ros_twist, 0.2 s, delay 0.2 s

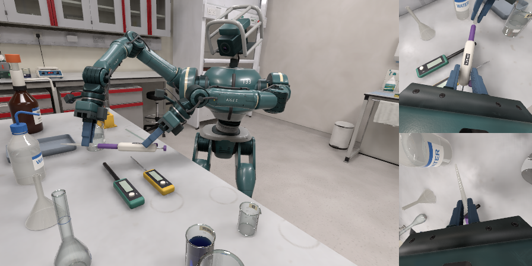R 555 -459 86, 40 -3 -92, -91 -11 -40, 11. L 538 -271 96, 26 -67 -69, -96 -12 -25, 27. Camera 1151 -69 372, -93 -7 -35, -9 99 5

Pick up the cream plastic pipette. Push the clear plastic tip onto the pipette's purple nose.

right_twist: {linear: {x: 0.003, y: 0.006, z: 0.000}, angular: {x: 0.00, y: 0.00, z: 0.00}}
right_gripper: {position: 0.000}
left_twist: {linear: {x: 0.000, y: 0.000, z: 0.000}, angular: {x: 0.00, y: 0.00, z: 0.00}}
left_gripper: {position: 0.000}
